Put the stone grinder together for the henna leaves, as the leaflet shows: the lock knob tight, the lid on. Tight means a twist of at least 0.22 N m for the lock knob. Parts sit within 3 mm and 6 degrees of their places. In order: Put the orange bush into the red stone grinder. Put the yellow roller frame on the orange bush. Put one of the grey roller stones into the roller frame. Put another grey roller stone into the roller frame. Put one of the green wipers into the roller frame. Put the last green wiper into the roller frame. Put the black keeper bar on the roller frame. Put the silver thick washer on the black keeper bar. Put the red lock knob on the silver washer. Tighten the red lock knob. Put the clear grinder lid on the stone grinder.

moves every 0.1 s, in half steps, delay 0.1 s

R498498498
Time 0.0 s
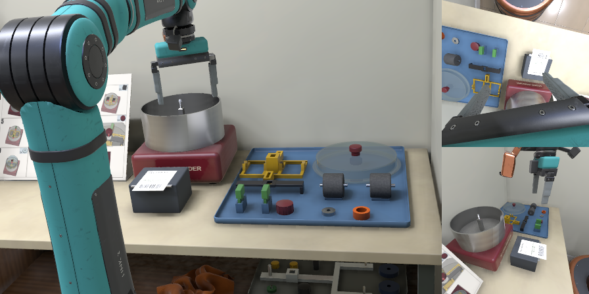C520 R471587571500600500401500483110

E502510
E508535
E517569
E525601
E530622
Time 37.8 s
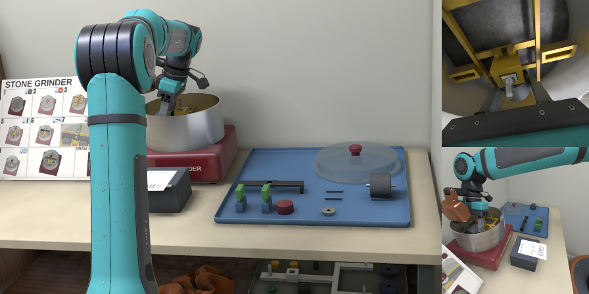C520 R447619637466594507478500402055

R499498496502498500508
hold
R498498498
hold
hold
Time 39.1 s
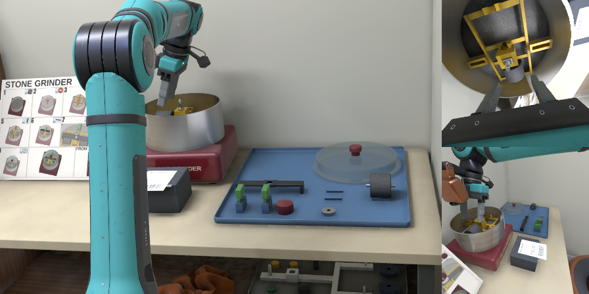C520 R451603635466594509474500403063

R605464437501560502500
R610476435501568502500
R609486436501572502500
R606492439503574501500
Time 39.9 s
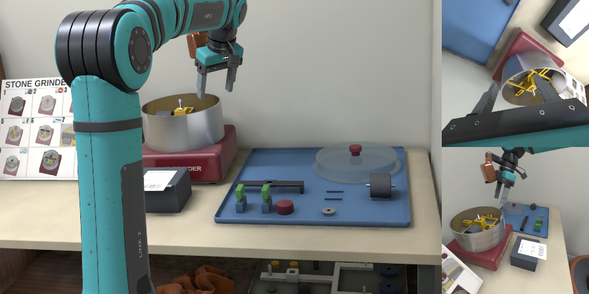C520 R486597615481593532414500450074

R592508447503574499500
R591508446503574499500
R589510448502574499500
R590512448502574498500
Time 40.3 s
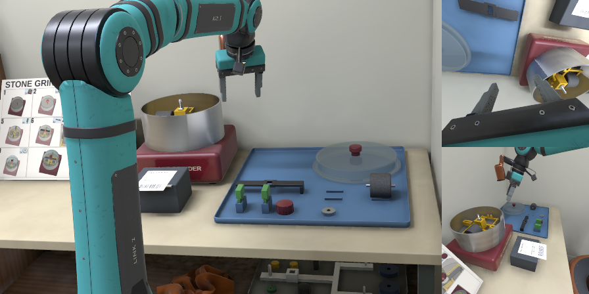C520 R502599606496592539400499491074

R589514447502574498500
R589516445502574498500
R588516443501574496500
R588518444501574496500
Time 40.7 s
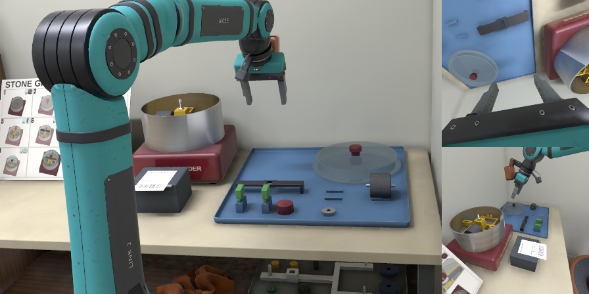C520 R518602597512592538406499533074

R590520445500576496500
R590522443501576497500
R589524442502574496500
R590526439502574496500
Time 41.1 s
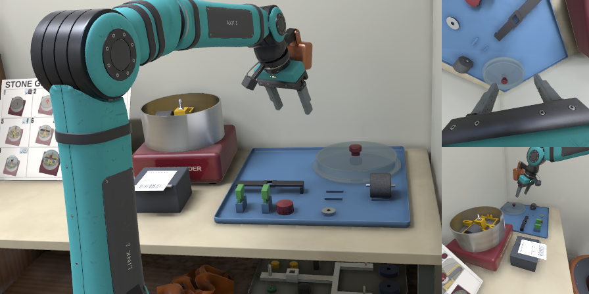C520 R531605589527591531425499566074

R591530437501574496500
R594532435500574497500
R595538433499574497500
R598542430498574495500
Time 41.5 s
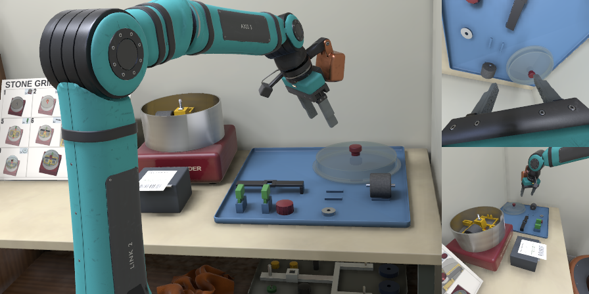C520 R549611578539591516465499594074

R600554428497574495500
R601562428499572496500
R591572433498564498500
R578576444498550498500
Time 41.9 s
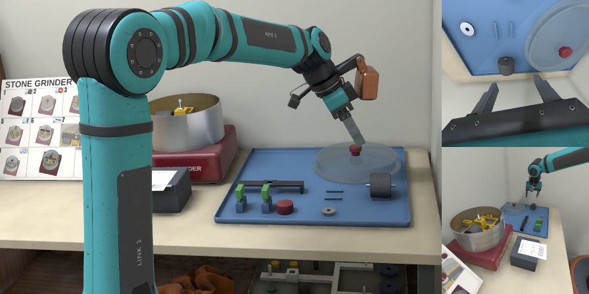C520 R566620566543590498507499600074

R552570461498532498500
R529558479
R512536489
hold
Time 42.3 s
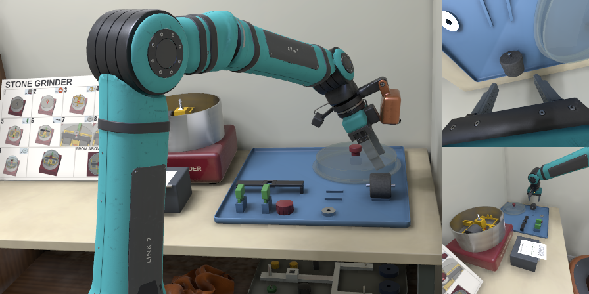C520 R575632560543590489525500597074

hold
hold
hold
R498514499
R498534499
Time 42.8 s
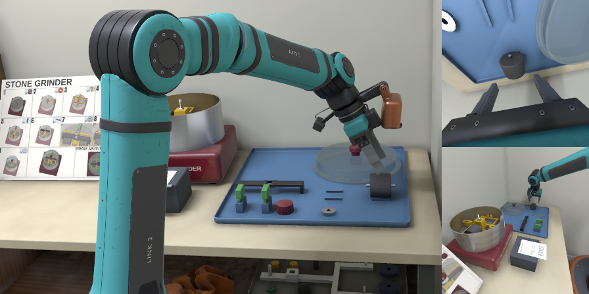C520 R575633559543590489525500597074

R498550499500498498500
R500552500
R498546499
R500538498
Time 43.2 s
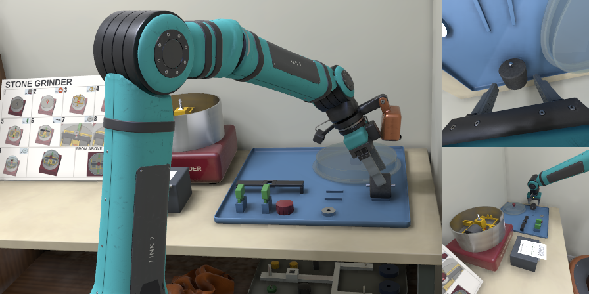C520 R575642560544589489525500597074

R500524498
R500514498
hold
hold
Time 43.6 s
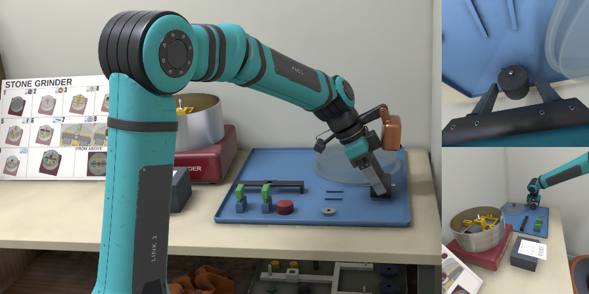C520 R575646560544589489525500597074

hold
R498496499502500500460
R498496499502500500460
R497496497500500500460
R500496498500500500490
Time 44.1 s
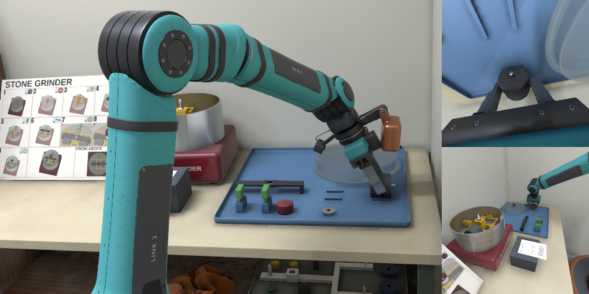C520 R575646560544589489525500597056

R500496498500500500490
R500496498500500500490
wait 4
R498480499
R498460499
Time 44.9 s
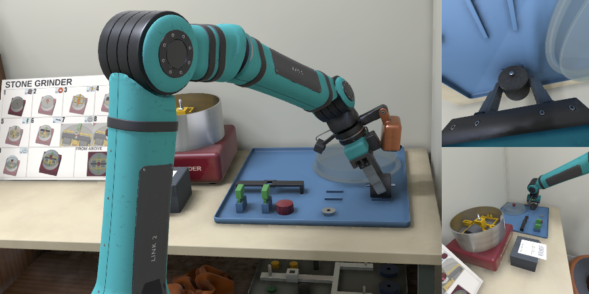C520 R575646560543589489525500597055

R493432504500494500500
R484410510500486500500
R467396526500468500500
R451390539502450500500
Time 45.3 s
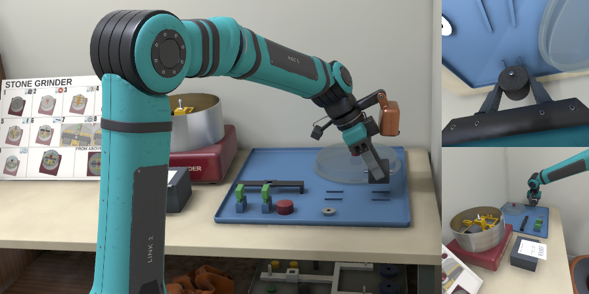C520 R573636561544589491520500598055

R437396550502434500500
R430406555502428500500
R427420558500426500500
R426430559500426500500
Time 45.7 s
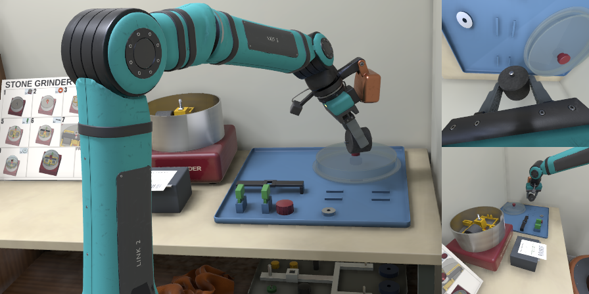C520 R563619569544590507483500599055

R424438558502426500500
R424444557502426501500
R423450556502426501500
R424454556503426499500
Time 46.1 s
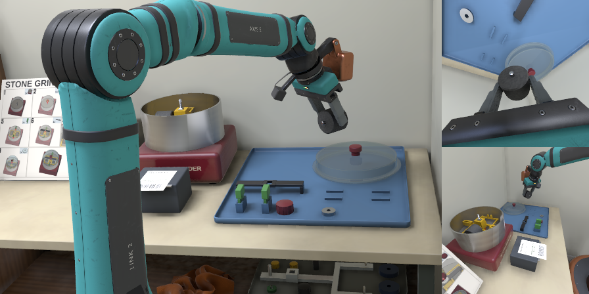C520 R551610579537590525443501582055

R423456554503426500500
R422460552501426501500
R422462553501424502500
R422466553501424502500
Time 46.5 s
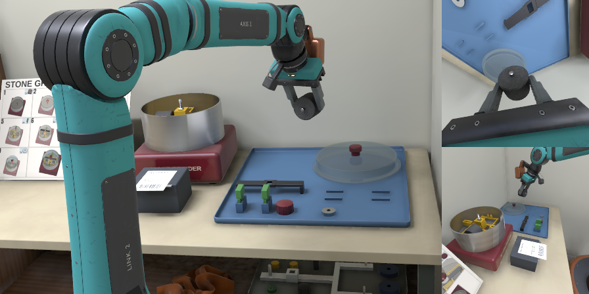C520 R538603589523590538414500551055

R421468553501424502500
R420470550501426502500
R420472550502426501500
R420472549502426502500
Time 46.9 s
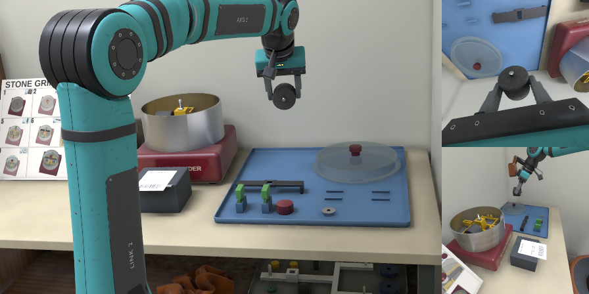C520 R525598598504590544400500509055

R419474550502426500500
R417476551500426500500
R415480550500426502500
R413482550499426502500
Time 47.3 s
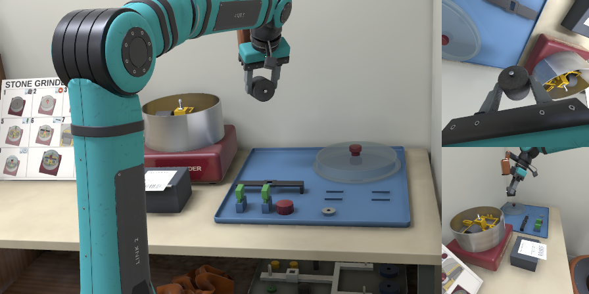C520 R511594607486590542406501467055

R411484553501426503500
R409486554501424503500
R406490555500424503500
R404496558499426501500
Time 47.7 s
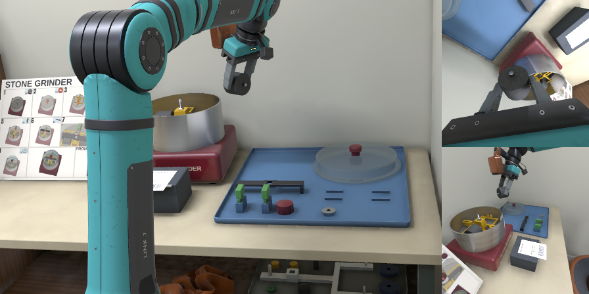C520 R496592616469589532429500430055

R398506560498428501500
R399516561500432500500
R409532555501442502500
R424542546501454502500
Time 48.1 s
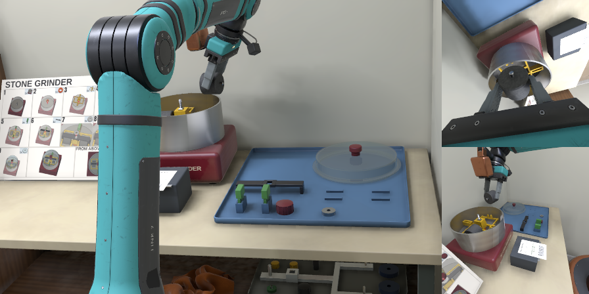C520 R480594626459590516463500407055

R449546530499472503500
R470544518
R487530507
R494514501
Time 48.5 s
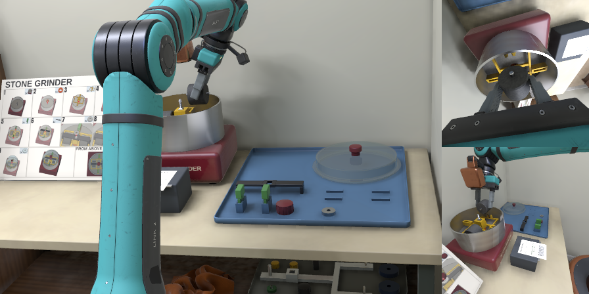C520 R471602631456589509479499402055

hold
hold
hold
R500506498502500500500
R499516496
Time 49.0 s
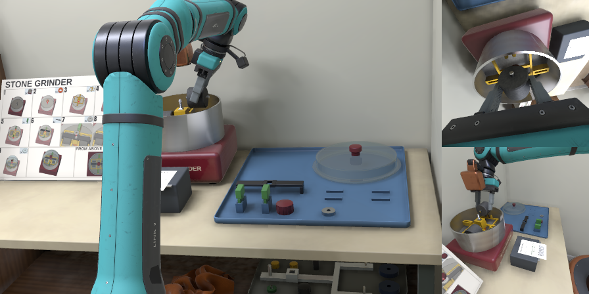C520 R471603632456589509479499402055

R499522496
R497522496
R498518498
R498514498
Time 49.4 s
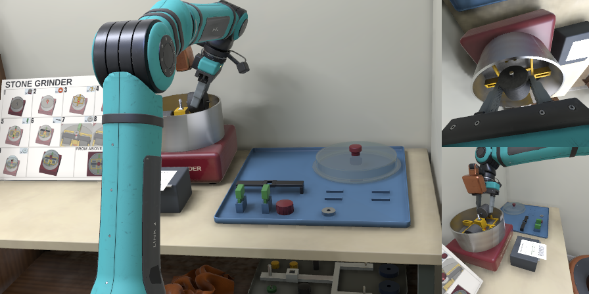C520 R471607632456589510479500402055

R500514498
R500518498
R500526498
R500530498
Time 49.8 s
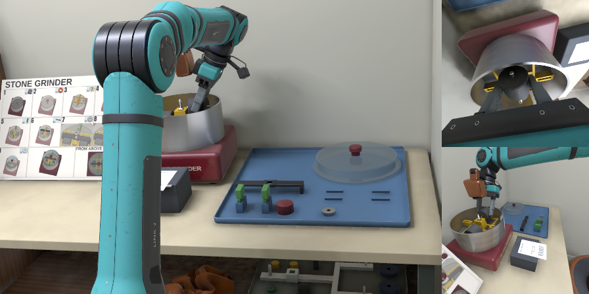C520 R471610632456589510479500402055

R499530496
R499526496
R499518496
R498512498
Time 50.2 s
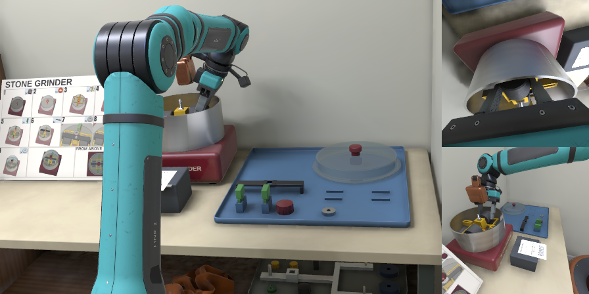C520 R471616632456589510479500402055

R498506498
R498504498
hold
hold
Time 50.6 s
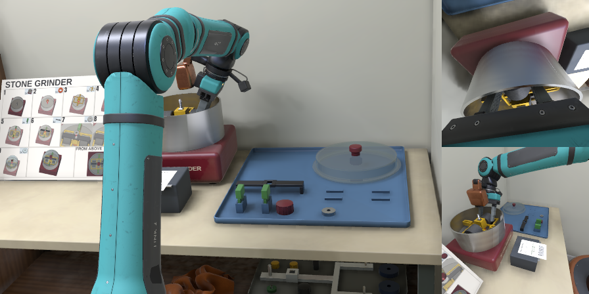C520 R471619632456589510479500402055

hold
R500498498500500500510
R500498498500500500508
hold
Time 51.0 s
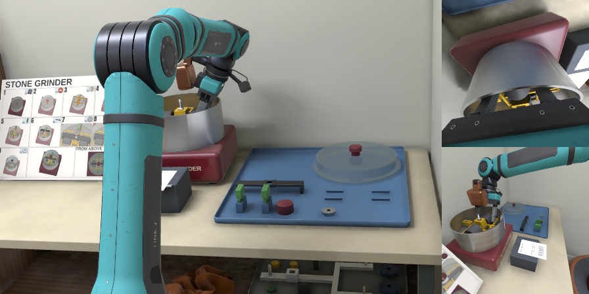C520 R471619632456589510479500402065

hold
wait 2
R497478496
R497456496
R499432496
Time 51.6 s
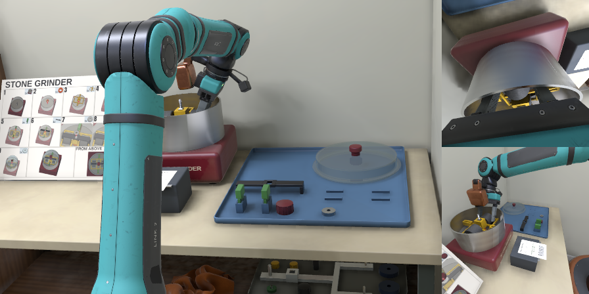C520 R471618632456589509479500402063

R501420494
R507420482500508500500
R514426467502516500500
R527442441500530498500
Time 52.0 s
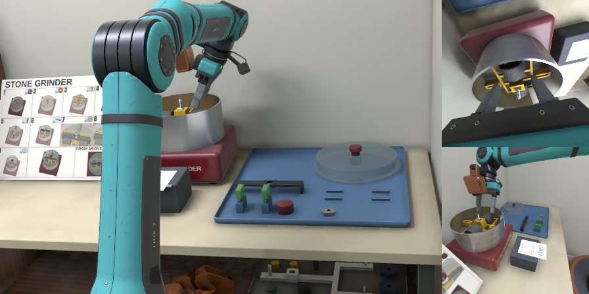C520 R472605630456589510477500403063

R536458419500540498500
R544480405499550498500
R549494398499556498469
R550510400499560498500
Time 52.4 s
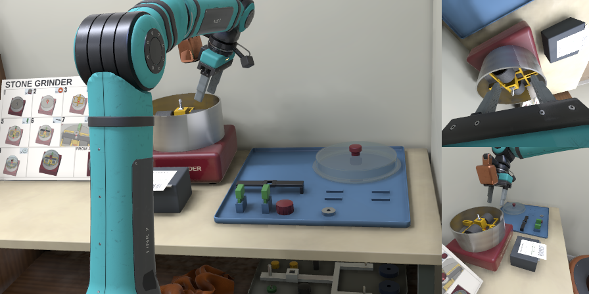C520 R478599617460590520455500411063

R548516403499562498500
R546524407499562498500
R545526409497562497500
R543530413497560497500
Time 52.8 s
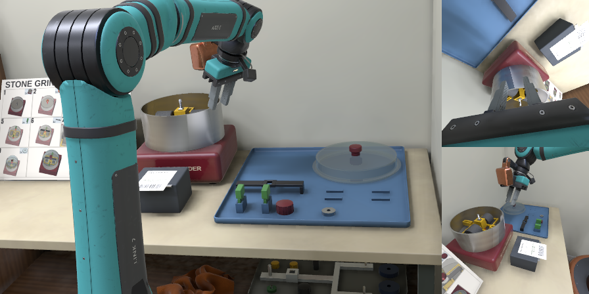C520 R486602603469590531429500430032

R543532413497560497500
R544536414500562497500
R544540412499562497500
R544544410499562497500
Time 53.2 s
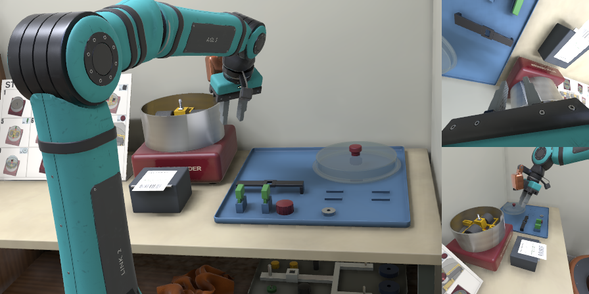C520 R494608587484590540407499464032

R545548410496562499500
R547556407496562499500
R545566406496560499500
R544574409498554498500
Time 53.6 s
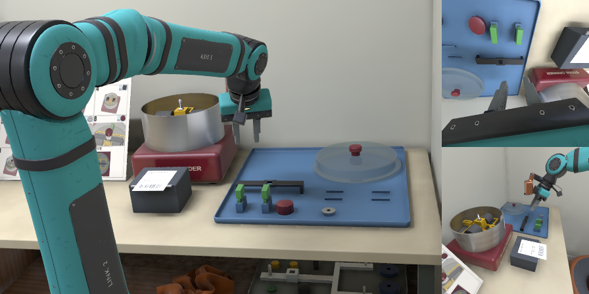C520 R502617572499591541400499499032

R538576419498546498500
R526568443498530498500
R514554465498516498500
R507534484
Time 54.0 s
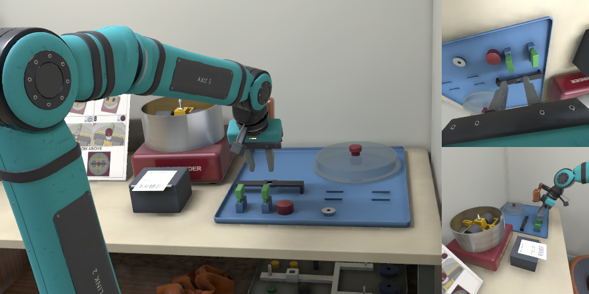C520 R508630559509591540403499524032

hold
hold
hold
hold
R500510498
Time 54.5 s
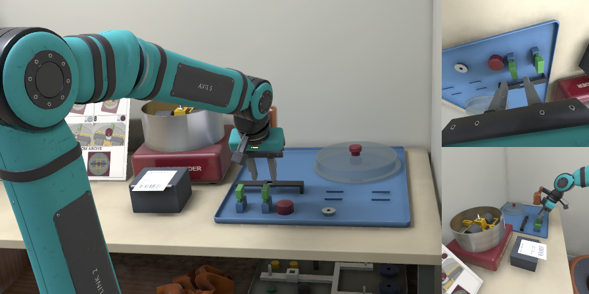C520 R509633558510592539403500525032

R500524498
R500534498
R500536498
R500532498
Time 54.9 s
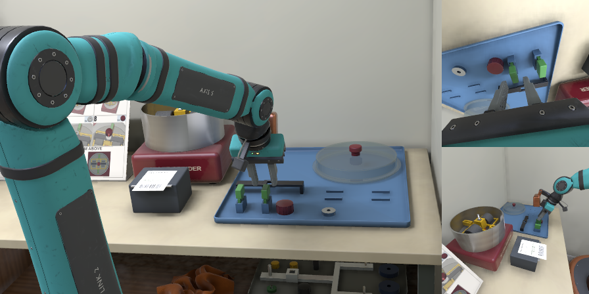C520 R509638558510592539403500525032

R500526498
R500518498
R500510498
hold
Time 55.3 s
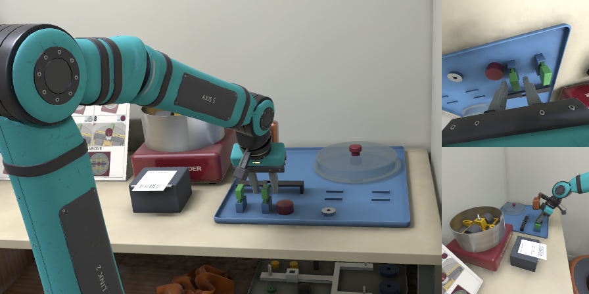C520 R509642558510592539403500525032

hold
R498498499502500500468
hold
hold
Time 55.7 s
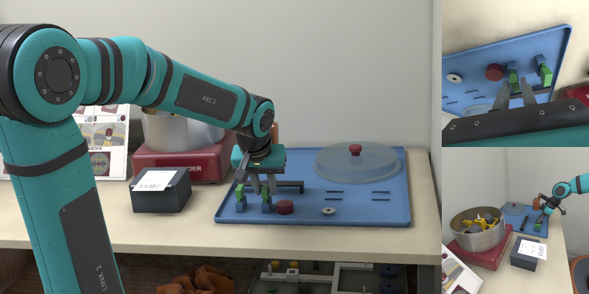C520 R509643558510591539403500525014

hold
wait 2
R500482498
R500466498
R500450498
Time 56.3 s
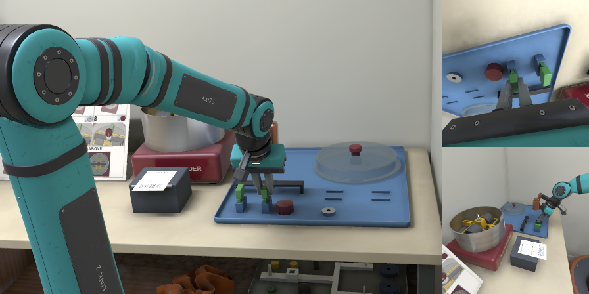C520 R509642558510591539403500525013

R500442498
R499426502
R494408510
R487390524
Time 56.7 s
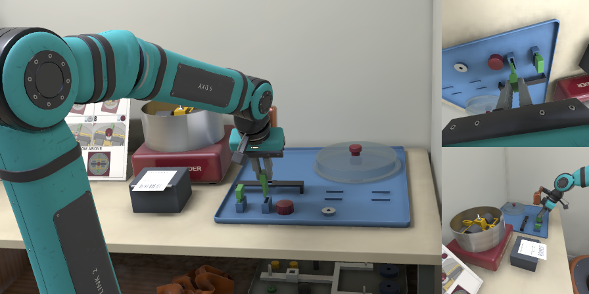C520 R509631559510591539403500525013

R478376538500498500500
R471374559
R463380575
R456394593
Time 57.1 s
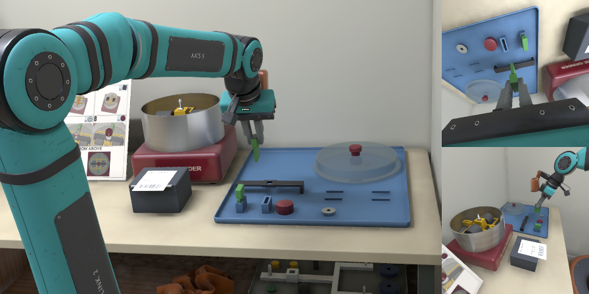C520 R505611566510591539403500525013

R449406605
R444420612500498500500
R440430619
R439442623
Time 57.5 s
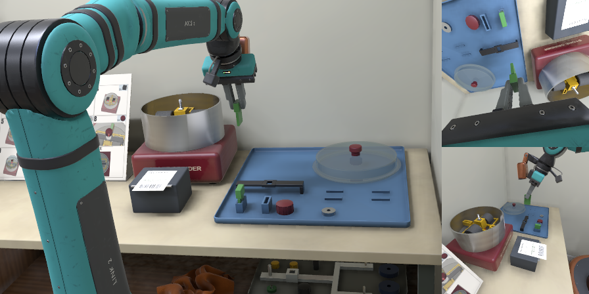C520 R497596584510592539403501524013

R437452627502498501500
R435464630
R436472632
R433482632502498500500
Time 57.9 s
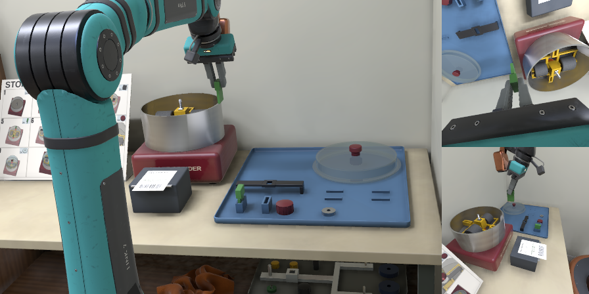C520 R487588606510592539403500523013

R433490632
R433502632
R435512631502498502500
R436528629
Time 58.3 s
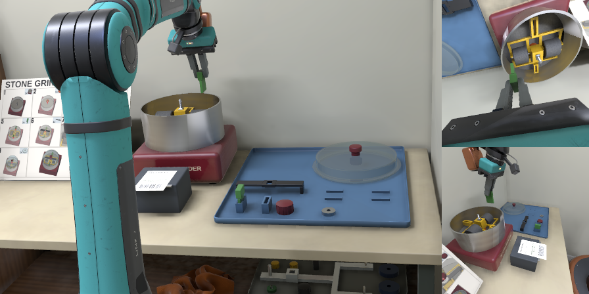C520 R476587629510592539403501523013

R440542619
R449556599500498500500
R462564573
R476558544
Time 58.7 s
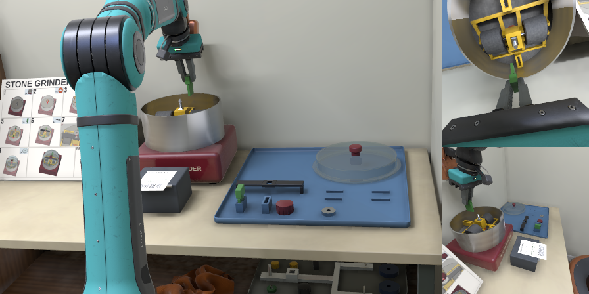C520 R467594647509592539402500522013

R488548521
R495528507
hold
R498500498
